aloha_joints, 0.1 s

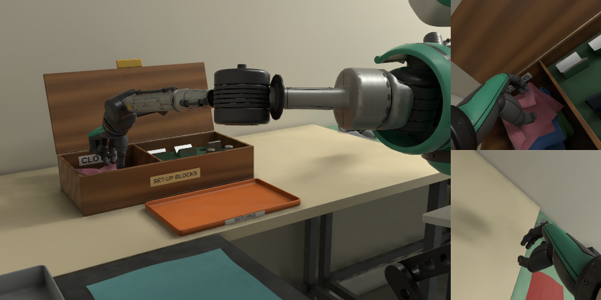R joints 94 77 -74 128 67 -75 53, 485 -249 133, 0 1 -100, 100 0 0, 22, tips 15 28 124, 23 66 125, 6 65 125, -10 40 66, -22 39 60. L joints 112 70 -115 60 115 -35 -19, 636 565 67, 18 -1 -98, -98 -1 -18, 52, tips 15 -13 124, 24 -80 125, 6 -80 126, -10 -40 66, -21 -39 60. Torso joints 201. Base. Camera -514 946 434, 82 -50 -27, -52 -85 -1
[1.958, 1.221, -2.002, 1.051, 2.008, -0.604, -0.337, 0.54, 0.015, -0.013, 0.124, 0.024, -0.080, 0.125, 0.006, -0.080, 0.126, -0.010, -0.040, 0.066, -0.021, -0.039, 0.060, 1.641, 1.344, -1.284, 2.234, 1.162, -1.313, 0.919, 0.23, 0.015, 0.028, 0.124, 0.023, 0.066, 0.125, 0.006, 0.065, 0.125, -0.010, 0.040, 0.066, -0.022, 0.039, 0.060, 0.201, 0.000, 0.000, 0.000]

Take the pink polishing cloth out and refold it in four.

[1.933, 1.202, -2.025, 1.031, 2.045, -0.573, -0.360, 0.54, 0.015, -0.013, 0.124, 0.024, -0.080, 0.125, 0.006, -0.080, 0.125, -0.010, -0.040, 0.065, -0.021, -0.039, 0.060, 1.639, 1.344, -1.286, 2.234, 1.160, -1.312, 0.919, 0.23, 0.015, 0.028, 0.124, 0.023, 0.066, 0.125, 0.006, 0.065, 0.125, -0.010, 0.041, 0.065, -0.021, 0.039, 0.059, 0.202, 0.000, 0.000, 0.000]
